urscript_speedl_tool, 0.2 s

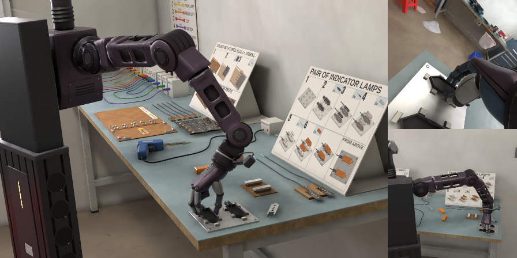R -8 593 1394, 1 100 -3, -96 0 -29, 21, tips 13 21 104, 20 54 105, 5 55 105, -8 34 48, -18 34 44. Base. Camera 615, -2 26 96, 100 7 0

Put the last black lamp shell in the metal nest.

speedl(in_tool([-0.001, -0.003, 0.017, 0.00, 0.00, 0.00]), a=5)
rq_move(235)
set_thumb([0.000, 0.000, 0.000])
set_index([0.000, 0.000, 0.000])
set_middle([0.000, 0.000, 0.000])
set_ring([0.000, 0.000, 0.000])
set_little([0.000, 0.000, 0.000])
set_base([0.000, 0.000, 0.00])
